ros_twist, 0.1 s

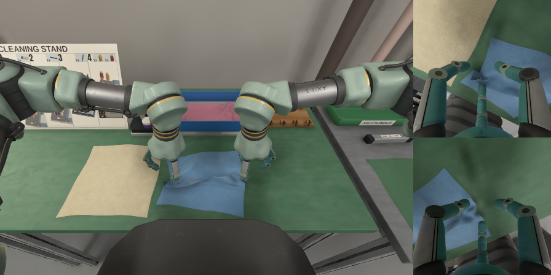R 417 -132 54, 0 -12 -99, -86 -51 6, 52, tips 0 -34 147, 29 17 147, -29 17 147. L 414 114 54, -1 12 -99, 88 -48 -6, 52, tips 0 34 147, 29 -17 147, -29 -17 147. Base. Head 0 48. Camera 105 0 532, 67 0 -75, 0 -100 0

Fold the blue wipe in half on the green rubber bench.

right_twist: {linear: {x: 0.001, y: -0.006, z: -0.002}, angular: {x: 0.00, y: 0.00, z: 0.00}}
right_gripper: {position: 0.052}
right_thumb: {thumb_x: 0.000, thumb_y: 0.000, thumb_z: 0.000}
right_index: {index_x: 0.000, index_y: 0.000, index_z: 0.000}
right_middle: {middle_x: 0.000, middle_y: 0.000, middle_z: 0.000}
left_twist: {linear: {x: 0.000, y: 0.005, z: 0.000}, angular: {x: 0.00, y: 0.00, z: 0.00}}
left_gripper: {position: 0.052}
left_thumb: {thumb_x: 0.000, thumb_y: 0.000, thumb_z: 0.000}
left_index: {index_x: 0.000, index_y: 0.000, index_z: 0.000}
left_middle: {middle_x: 0.000, middle_y: 0.000, middle_z: 0.000}
cmd_vel: {linear: {x: 0.000, y: 0.000}, angular: {z: 0.00}}
head: {pan: 0.00, tilt: 0.00}
